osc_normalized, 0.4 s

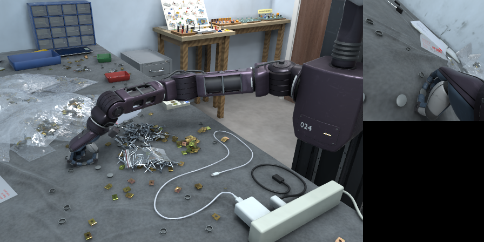R 636 -425 -2, 0 0 -100, 92 -39 0, 6, tips 15 26 90, 16 51 91, 6 37 58, -8 34 52, -17 33 47. Base. Camera 899 302 512, -59 -67 -45, -75 66 1

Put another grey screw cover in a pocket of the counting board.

[-0.003, -0.004, 0.033, 0.000, 0.000, 0.000, 1.00, -0.001, -0.007, 0.008, 0.000, 0.000, 0.000, 0.000, 0.000, -0.017, -0.005, 0.003, -0.013, -0.006, 0.003, -0.007, 0.000, 0.000, 0.000]
